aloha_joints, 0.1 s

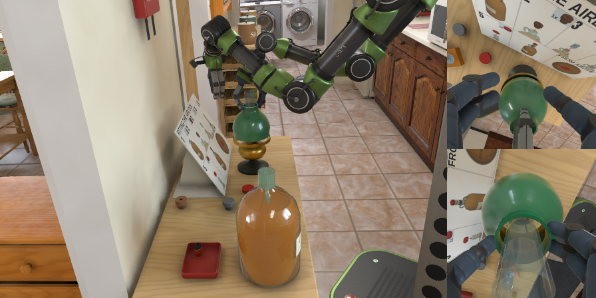R joints -34 33 80 15 -76 158, 588 159 270, 0 0 -100, -53 -85 0, 53, tips 0 -35 145, 12 36 146, -12 35 146. L joints 10 31 98 27 -97 146, 649 277 347, 0 0 -100, 83 -56 0, 48, tips 0 33 145, 12 -32 146, -12 -32 147. Torso joints 687. Base. Camera -273 1306 777, 60 -68 -43, -77 -63 -7
[0.183, 0.540, 1.710, 0.467, -1.696, 2.556, 0.38, 0.000, 0.033, 0.145, 0.012, -0.032, 0.146, -0.012, -0.032, 0.147, -0.599, 0.575, 1.400, 0.267, -1.327, 2.753, 0.42, 0.000, -0.035, 0.145, 0.012, 0.036, 0.146, -0.012, 0.035, 0.146, 0.687, 0.000, 0.000, 0.000]

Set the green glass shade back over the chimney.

[0.183, 0.539, 1.711, 0.467, -1.696, 2.556, 0.39, 0.000, 0.033, 0.145, 0.012, -0.032, 0.146, -0.012, -0.032, 0.146, -0.600, 0.561, 1.385, 0.268, -1.296, 2.745, 0.30, 0.000, -0.021, 0.142, 0.012, 0.024, 0.145, -0.012, 0.025, 0.144, 0.688, 0.000, 0.000, 0.000]
